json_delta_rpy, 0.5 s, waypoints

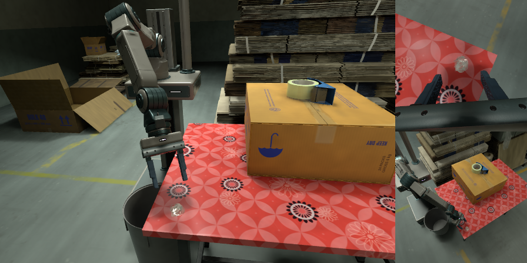R 776 252 834, 49 28 -83, 50 -87 0, 68. Camera 1268 409 1214, -89 -14 -43, -14 99 -4

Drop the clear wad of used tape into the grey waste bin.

{"arm": {"position": {"x": 37.3, "y": 21.0, "z": -56.1}, "rotation": {"roll": 0.6, "pitch": 0.0, "yaw": 0.0}}}
